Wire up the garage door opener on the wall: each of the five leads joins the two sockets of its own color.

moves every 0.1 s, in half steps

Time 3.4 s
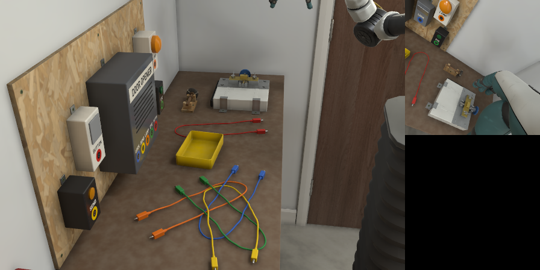C529 R567575603500600500404500527096t515488623i521606624m504606625r487607622l472604602e635593596

R499496497
Rm500498500
Ri498500500m500481499r500489501l500498501
Ri496500500m500456485r500458494l502476507
Ri495500500m502445462r502437467l506446496
Rm502460457r503450448l507440468
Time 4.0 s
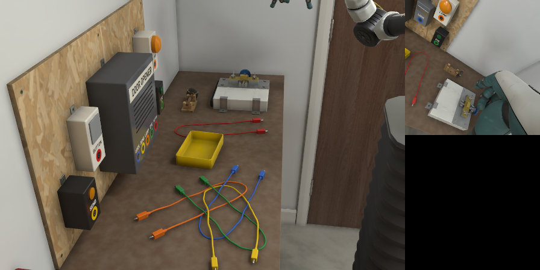C529 R567575603500600500404500527076t515488623i517605624m505552599r488549602l476561605e635593596

Ri498500500m502483470l505462455
Rl501489465
Rm500499494l500500486
Rm500500495r500501495l500501494
B500502501
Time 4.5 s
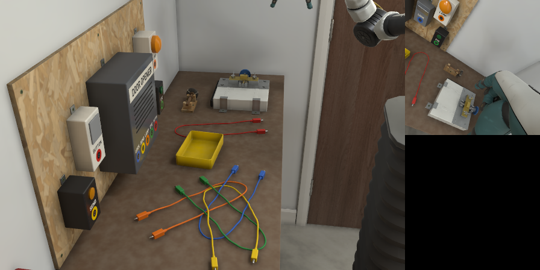C529 R567575603500600500404500527072t515488623i515605624m506543575r490540568l478538561e635593596

B502508503
B503516506
B505524509
B506532512
B508539515
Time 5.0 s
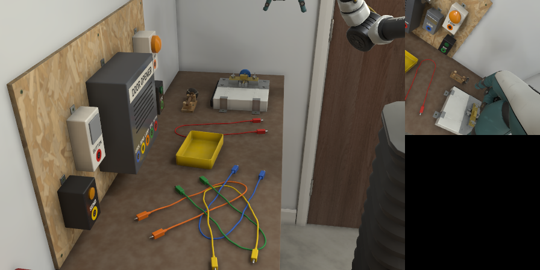C529 R558575590500600500403500524072t515488623i515605624m506544574r490540566l478539560e626594587

B509546517
B510551520
B511557522
B512561523
B512566524
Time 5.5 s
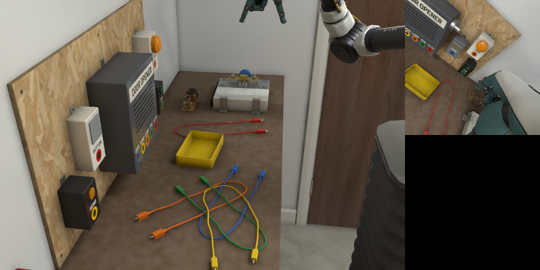C529 R537575555500600500401500517072t515488623i515606624m506544574r490540566l478539560e606594559

B512568526
B513570527
B513570527
B513571527
B513571527
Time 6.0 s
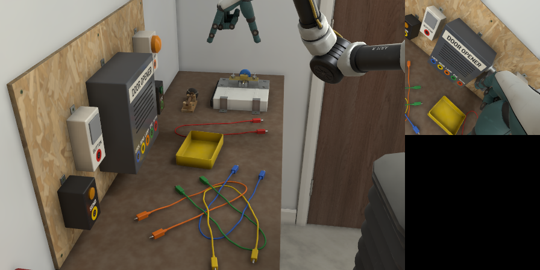C529 R513575509500600500400500507072t515488623i515606624m506544574r490540566l478539560e583593521

B513568526
B512566525
R503496499 B512562524
B511558522
B510553520
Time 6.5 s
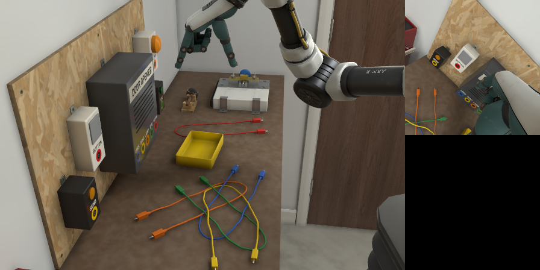C529 R496575466500600500400500498072t515488623i515606624m506544574r490540566l478539560e565593483

B509547518
B508541516
B507534513
B505526510
B503518507
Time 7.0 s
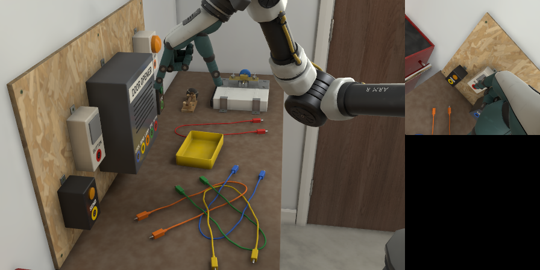C529 R489575441500600500400500493072t515488623i515606624m506544574r490540566l478539560e555593460

B502510504
hold
hold
hold
hold
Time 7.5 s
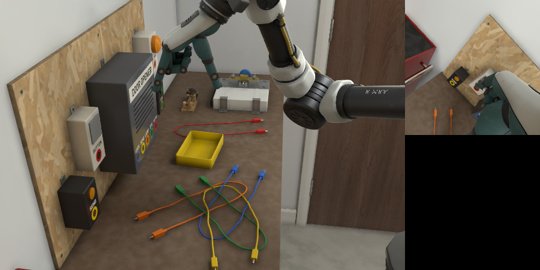C529 R488576441500600500400500492072t515488623i515606624m506544574r490540566l478539560e554593457

hold
hold
hold
hold
hold
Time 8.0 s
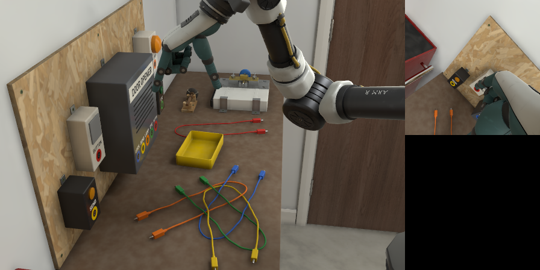C529 R488575440500600500400500492072t515488623i515606624m506544574r490540566l478539560e554593457

R493514507493514500500t500510502i500490502
R483534517486530500500t500512501i500489501
R478552528480546498500t500513501i500486501
R479558534475554497500t500511500i500489500
R478564538472566498500t500511500i500488500
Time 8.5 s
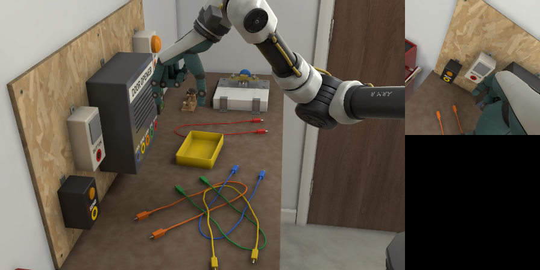C529 R484586445499599484403503525046t515505625i515587626m506544574r490540566l478539560e561596461

R480568540472572498500t500511500i500489500
R482574541472578498500t500510500i500488500
R483576542475580497500t500510500i500488500
R488580543480580498500t500509500i500488500
R492582543483580500500t500509500i500495500
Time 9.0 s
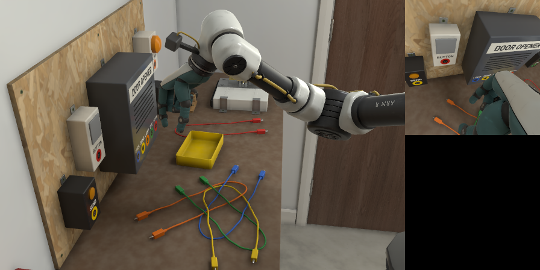C529 R479606456484593468439516578021t515520625i516569626m506543574r490540566l478539560e568603460

R497584547487582501500t500503500
R500586546492582502500t500504499i500493499m500500499r500500499l500501499
R507590543496582502500t500504500i500497500m501500500
R510592541499582504500t500504499i500497499m501500500
R516590540507582507500t500508498i500494498m500500498r500500498l501500499
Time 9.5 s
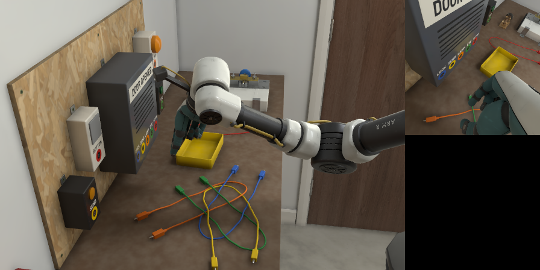C529 R479628468462591482503520598012t515527624i516565625m507543574r490540565l478540559e567618449

R519590540514582507500t500501500i500499500m499500500r500500501l501500501
R523590533520580509500t500503500i500496500m499500499r500500499l501500500
R525586527526576511500t501506499i501494499m500500497r500500497l500500497
R525576517531568512500t500499501i500504501m500500501r500500501l500500501
R520564506533556513500i499506501
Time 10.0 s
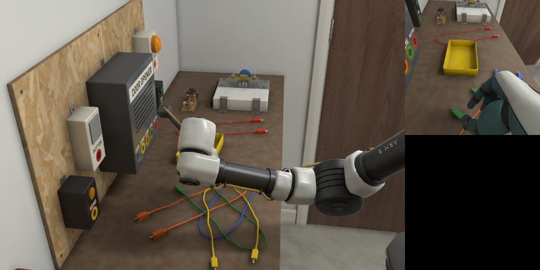C529 R484650478457586527561506579007t516531624i516562625m506543572r490540565l479539558e565631430

R514550500526538511500t499495501r500500502l500500502
R509538497519522508500
R507520497511510505500
hold
hold
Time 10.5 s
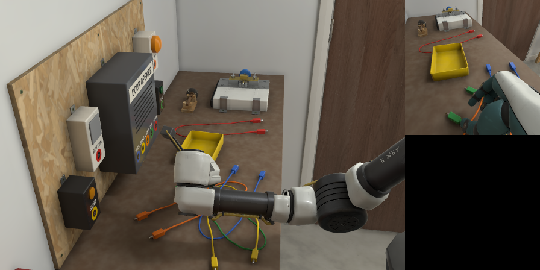C529 R486657478457580543571500570012t515528624i515565625m506543574r490540566l479539560e565634422

hold
R501496498
hold
R501492498
R501492498500502500500
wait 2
R493504503500504500500
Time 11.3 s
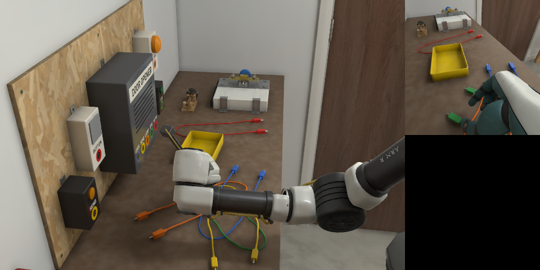C529 R486656478458580543572500569012t515528624i515565625m506543574r490540566l479539560e564634422

R483510510500510500500
R478518514500516500500
R479520512500518500500
R482520509500518500500
R485518507500514500500
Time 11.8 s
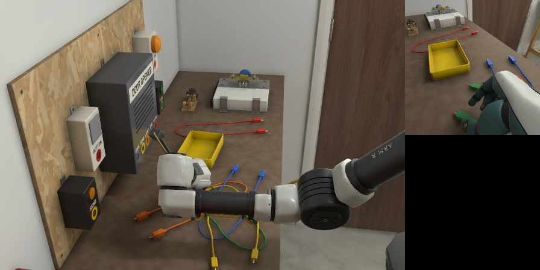C529 R481661482464580548580500560012t515528624i515565625m506543574r490540566l479539560e554629420

R493516503500508500500
R499514502
R500508500
R503504499
R501500498
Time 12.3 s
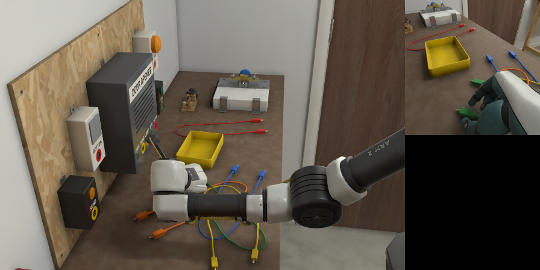C529 R479665483466580549582500557012t515528624i515565625m506543574r490540566l479539560e551627418

hold
hold
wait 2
R504500498
R504504498
R502508497
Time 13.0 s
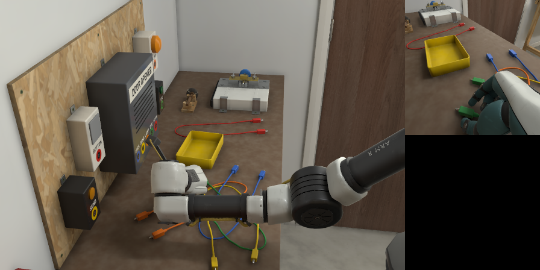C529 R480666483466580549582500557012t515528624i515565625m506543574r490540566l479539560e551627418

R501506498
R501506498
R503506499
R504506498
R504506498
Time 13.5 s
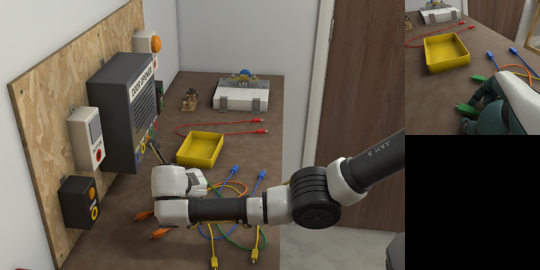C529 R480668482465580549582500557012t516528624i515565625m506543574r490540566l479539560e550627418

R501496498
hold
hold
Rt499500500
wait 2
Rt499505500i500495500
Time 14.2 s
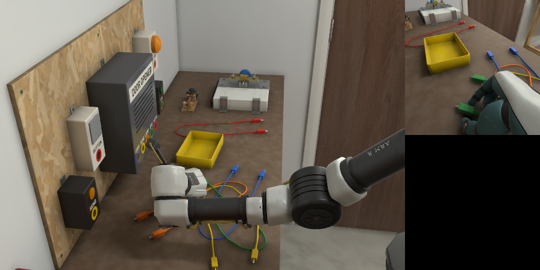C529 R479668482465580549582500557012t515528624i515565625m506543574r490540566l479539560e550627418

hold
Ri500495500
Rt500504500i501495500
Rt500504500i501495500
Rt500504500i501495500
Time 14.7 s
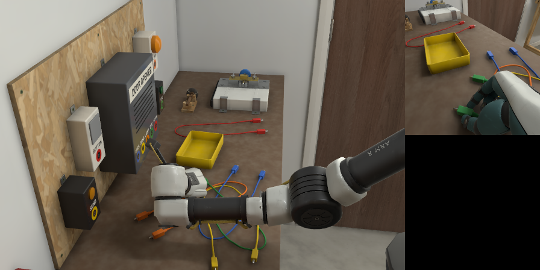C529 R479668482465580549582500557003t516533625i516558626m506543574r490540566l479539560e550627418

Ri500497499
R503496499t500507497i501493497m500500498r500500498l500500499
Rt500511496i501489496m500500497r500500497l500500497
Rt500508497i501493497m500500497r500500497l501500497
Rt500504499i501496499m500500497r500500497
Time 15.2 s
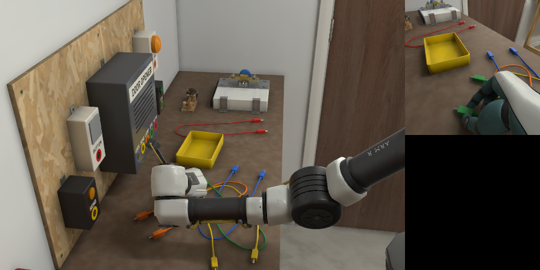C529 R479668483466580549582500557002t515534624i516557625m506544571r490540563l479539557e550627418

Rm500500497r500500497l500500498
Rm500500497l500500498
Rm500500497r500501498l500501498
hold
R502494497t500506498i500494498
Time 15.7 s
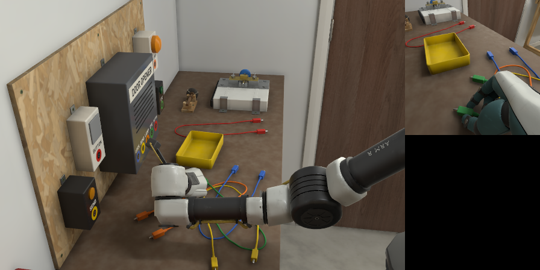C529 R479668483466580549582500557002t515533624i516558626m506544567r491541560l479540554e550627418

R502488497t501506498m500500499r499501499l500500499
R503478499t501507498i501493498m500501499
R503460502m500501498r499501498l500501499
R503446507
R504432519501492498500
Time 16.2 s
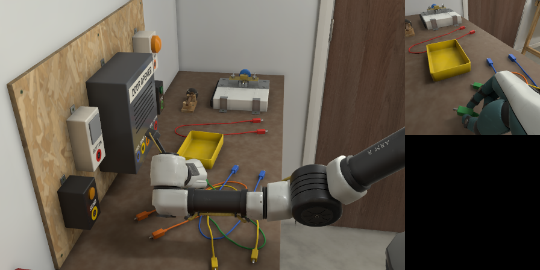C529 R480661483465580549582500558003t515534624i516557626m506545565r490542558l478541553e551627419

R505424538503480499500
R506424562507462497500
R505428581511446495500
R501438586517438493500
R498448581523436491500
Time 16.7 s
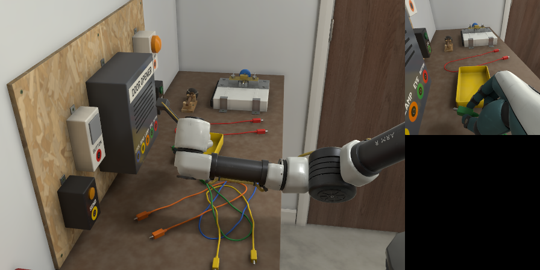C529 R479644501451578540553490584003t516534624i516557626m506545565r490542558l478542553e563626436

R489460565524442490500t501508498i501492497r500501499l500500499
R483468554523450491500t501510498i501490497m500500499
R477478537517464493500t501511497i502489496m500500498
R474488523512478496500t501513496i502488496r500501499l501500499
R480494511507490497500t501511496i502489496
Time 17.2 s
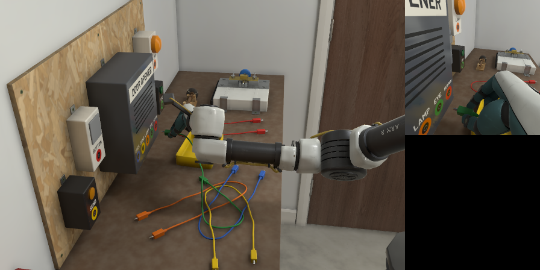C529 R474639512444576534522474594002t516534624i516557626m506545563r490543557l478542552e572622447

Rt501507498i501494498
hold
Rm500500501r500499500
Ri501493498l500500501
hold
hold
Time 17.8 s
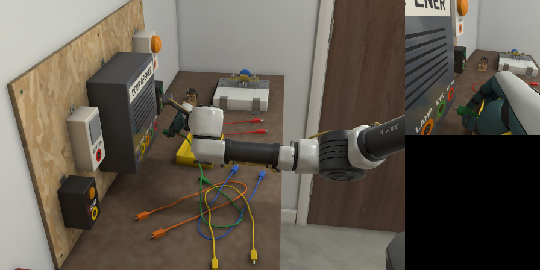C529 R473639512444576534521474594003t516534624i516557626m506545564r490542557l478542552e571622447

hold
R501496498501500503500
R491502496503504509500
R481508496504506515500
R476508496503504514500
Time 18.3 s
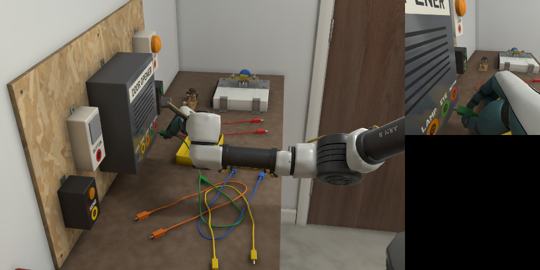C529 R471641512441572536525474593003t516534624i516557626m506545564r490542557l478542552e569623445

R480500498
R486496500
R491494499
R496496499
R496496499
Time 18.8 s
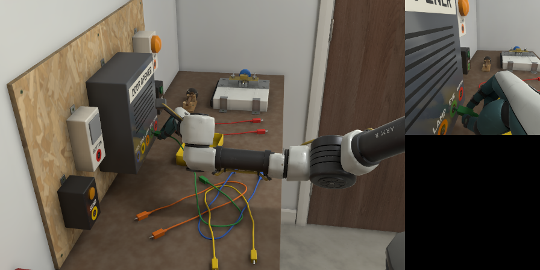C529 R467641512439571537526474593003t516534624i516557626m506545564r490542557l478542552e565622442

R496496499
hold
Rt501508498i501492497
Rt501509497i502490496
Rt501511497i502489496m500500499r500501500l500500499
